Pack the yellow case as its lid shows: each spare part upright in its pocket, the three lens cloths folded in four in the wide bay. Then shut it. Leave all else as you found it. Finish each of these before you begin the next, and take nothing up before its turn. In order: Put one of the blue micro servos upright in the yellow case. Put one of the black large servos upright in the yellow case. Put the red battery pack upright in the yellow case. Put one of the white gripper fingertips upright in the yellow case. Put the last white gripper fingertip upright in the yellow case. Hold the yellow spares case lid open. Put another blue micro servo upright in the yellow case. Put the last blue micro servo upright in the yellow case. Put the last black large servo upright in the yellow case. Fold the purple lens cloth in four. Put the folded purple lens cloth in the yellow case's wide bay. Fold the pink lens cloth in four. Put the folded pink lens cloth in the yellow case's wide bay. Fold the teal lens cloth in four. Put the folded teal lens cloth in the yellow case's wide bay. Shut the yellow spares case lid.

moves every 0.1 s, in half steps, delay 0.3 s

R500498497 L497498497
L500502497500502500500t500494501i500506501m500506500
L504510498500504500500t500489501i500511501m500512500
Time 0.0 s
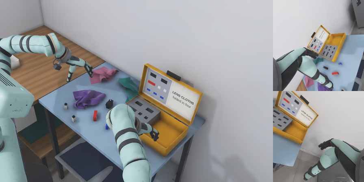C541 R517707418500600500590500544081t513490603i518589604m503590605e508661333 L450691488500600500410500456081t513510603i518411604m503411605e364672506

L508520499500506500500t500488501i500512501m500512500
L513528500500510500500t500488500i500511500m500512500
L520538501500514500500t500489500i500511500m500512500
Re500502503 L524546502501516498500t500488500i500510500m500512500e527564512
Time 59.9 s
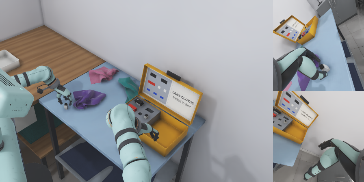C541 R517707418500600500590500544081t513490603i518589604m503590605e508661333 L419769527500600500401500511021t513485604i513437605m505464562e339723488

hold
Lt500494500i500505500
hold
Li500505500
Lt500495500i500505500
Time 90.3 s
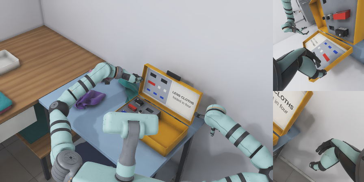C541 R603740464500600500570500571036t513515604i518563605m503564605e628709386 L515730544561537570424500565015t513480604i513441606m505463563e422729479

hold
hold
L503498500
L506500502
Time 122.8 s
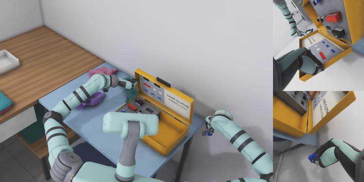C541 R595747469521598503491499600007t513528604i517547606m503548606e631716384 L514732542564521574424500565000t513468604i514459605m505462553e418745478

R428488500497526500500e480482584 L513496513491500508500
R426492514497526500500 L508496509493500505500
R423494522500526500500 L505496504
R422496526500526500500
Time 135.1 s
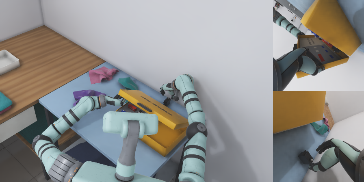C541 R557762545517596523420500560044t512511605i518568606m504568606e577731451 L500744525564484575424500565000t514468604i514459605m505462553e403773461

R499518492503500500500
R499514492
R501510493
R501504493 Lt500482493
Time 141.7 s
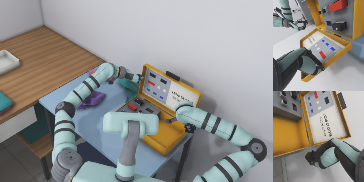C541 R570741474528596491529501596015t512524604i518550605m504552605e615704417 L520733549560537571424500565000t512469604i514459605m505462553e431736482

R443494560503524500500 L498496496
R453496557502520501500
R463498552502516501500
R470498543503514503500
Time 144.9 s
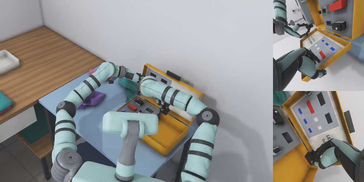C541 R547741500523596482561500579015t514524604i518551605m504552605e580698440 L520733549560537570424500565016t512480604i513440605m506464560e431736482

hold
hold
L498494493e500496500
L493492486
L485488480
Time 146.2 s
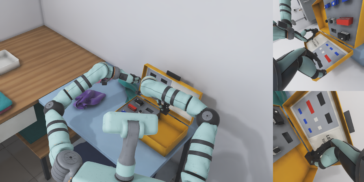C541 R547741500523596482561500579015t514524604i518551606m504552605e580698440 L508728538554544572419503559016t512480604i513441605m506463562e415730476

Rt501520493 L457488477475480508500
R497498500 L458490479475480508500
R493498505 L457490480475478508500
R488500511500502500500 L457490480475478508500
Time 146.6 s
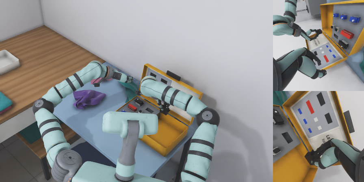C541 R547741500523596482561500579015t514524604i518551606m504552605e580698440 L497726534540559570411509544016t512480604i513441605m506463562e406722471

R483502517 L458488479475480508500
R479504522500502500500 L457488480475480508500
R473506527 L457488480475478508500
R469506531503502500500 L457490480475478508500
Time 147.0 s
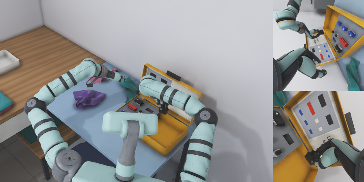C541 R544741503523596482562500579015t513524604i518551606m504552606e576699442 L487725530526574563404510527016t512480604i513441605m506463562e402717466

R471506533503504500500 L457490480475478508500
R471506533 L457490480475478508500
R469506531501502498500 L457488480476480507500
R474514525 L458488481476480507500
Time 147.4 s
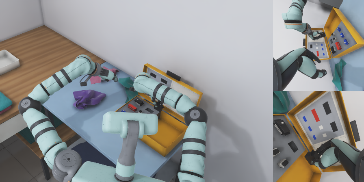C541 R538743510523596481563500577015t513524604i518551606m504552606e565703446 L478724526513584552401509511016t512480604i513441605m506463562e398713461

R482522516502502501500 L464490484479482506500
R491528508 L470492486482486506500
R499528502 L476494488485488506500
R500526497 L483492489489490504500
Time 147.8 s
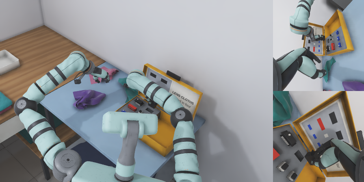C541 R532747517522595480565501576015t513524604i518551606m504552606e554709449 L467723521501593536400504492016t512480604i513441605m506463562e396710458

R501518496 L486494491492492504500
R501508496 L491496492
R501502496 L497496495497498500500
R501498496
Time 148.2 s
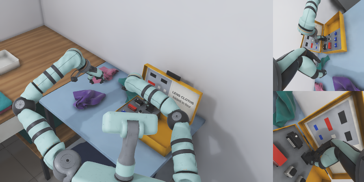C541 R531753518522596481565500576015t513524604i518551606m504552606e555712450 L462722519496596527401500485016t512480604i513441605m506463562e396709457

hold
hold
hold
L503496497
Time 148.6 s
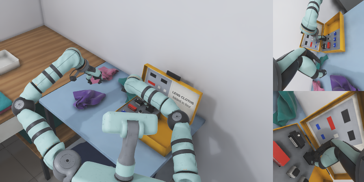C541 R531754518522596481565500576015t513524604i518551606m504552606e555712450 L461722519495597525401500483016t512480604i513441605m506463562e396709457

R502496494 L505496497
Rm500492497 L505496497
hold
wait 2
R501498496501500498500
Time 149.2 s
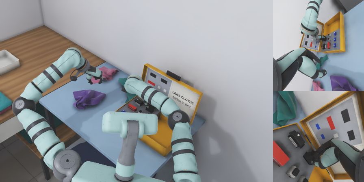C541 R531754518522596481565500576015t513524604i518551606m504552606e555712450 L462722519495597525401500483016t512480604i513441605m506463562e396709457

R501498496503500497500
R500498497501502496500
R500498497501502496500
R501500496
R503502497 L503496497
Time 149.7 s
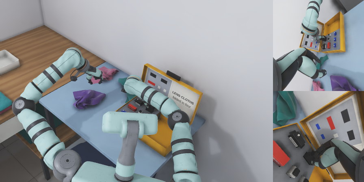C541 R531754518524595481566498575015t513524604i518551606m504552606e554713450 L462722519495597525401500483016t512480604i513441605m506463562e396709457

R503504497
R501504496
R501506496
R501506496
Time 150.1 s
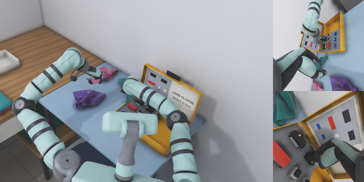C541 R531755518525595482566497575015t513524604i518551606m504552606e553713450 L462722519495597525401500483016t512480604i513441605m506463562e396709457

R501506496
R504506495
R504504495
R501502496
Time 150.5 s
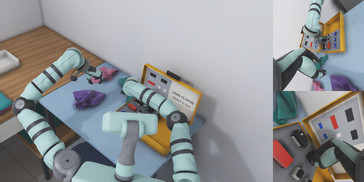C541 R531758518525595482566497575015t513524604i518551606m504552606e554714450 L462722519495597525401500483016t512480604i513441605m506463562e396709457

hold
hold
hold
Rt501511497i499492497m500496498
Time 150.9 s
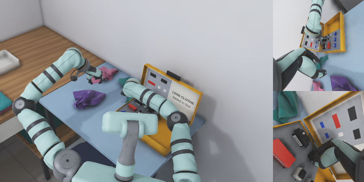C541 R531759518525595482566497575015t513524604i518551606m504552606e554715451 L462722519495597525401500483016t512480604i513441605m506463562e396709457

Rt500501500i500499500m500499500
Rt500499500i500501500m500501500
Rt500499500i500502500m500502500
Rt500499500i500502500m500502500
Rt500498500i500503500m500503500
Rt500494500i500508500m500508500
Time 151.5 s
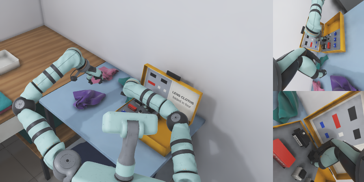C541 R531759518525595482566497575018t513522604i518553606m504553606e554715451 L462722519495597525401500483016t512480604i513441605m506463562e396709457

Rt500495500
Rt500498500m500504500
hold
Rm499500499
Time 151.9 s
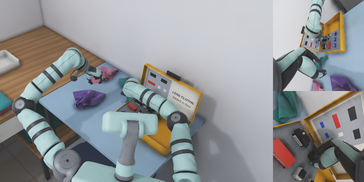C541 R531759518525595482566497575030t513518604i518560606m504560606e554715451 L462722519495597525401500483016t512480604i513441605m506463562e396709457

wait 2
Ri500499499
hold
R501494496
R501484496
R501474496
R502464494
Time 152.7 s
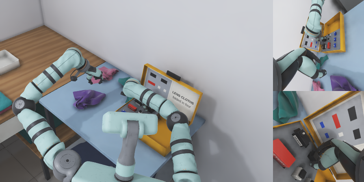C541 R531759518525595482566497575031t513518604i518560605m503561605e554715450 L462722519495597525401500483016t512480604i513441605m506463562e396709457

R502456491
R503448487502498501500
R506448477502492504500
R514458457501484506500
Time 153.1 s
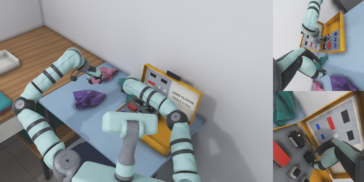C541 R531750517525595482566497575031t513518604i518560605m503561605e553711449 L462722519495597525401500483016t512480604i513441605m506463562e396709457

R521466440502480510500e585472484
R526474428503476513500
R528482422503472513500
R529482420503472513500
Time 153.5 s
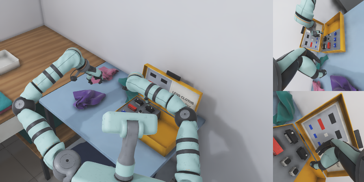C541 R533743509522596486558498582031t513518604i518561605m503561605e567703446 L462722519495597525401500483016t512480604i513441605m506463562e396709458

R528482419500472513500
R528484419500472513500
R529486420501472514500
R529484420501470514500
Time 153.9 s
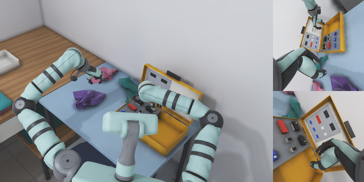C541 R539739493516599494538500592031t513518604i518561605m503561605e589700437 L462722519495597525401500483016t512480604i513441605m506463562e396709458

R528484425501472511500e572528453
R526486433500476510500e558528457
R520490444500480510500e548520457 Le504494501
R517490451499482507500e537514461
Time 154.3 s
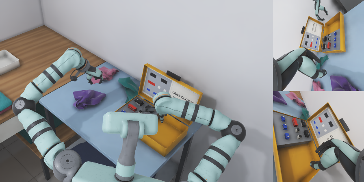C541 R545737476507600499517500599031t513518604i518561605m503561605e607703426 L462722519495597525401500483016t512480604i513441605m506463562e396710458

R515490460501486506500e531516469
R510494472499490504500e521512478
R505496481499494504500e511508486
hold
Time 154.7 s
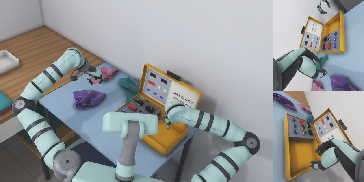C541 R549735466501600501504499600031t513518604i518561605m503561605e616706416 L462722519495597525401500483016t512480604i513441605m506463562e396708457

hold
hold
hold
hold
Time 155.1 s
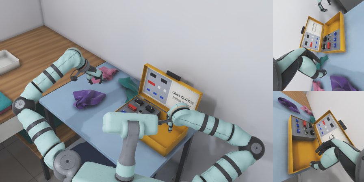C541 R549735464500600500501500600031t513518604i518561605m503561605e618707414 L462722519495597525401500483016t512480604i513441605m506463562e396709457

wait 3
B500502499
B500507496
R498496499 B501515491
B502525486
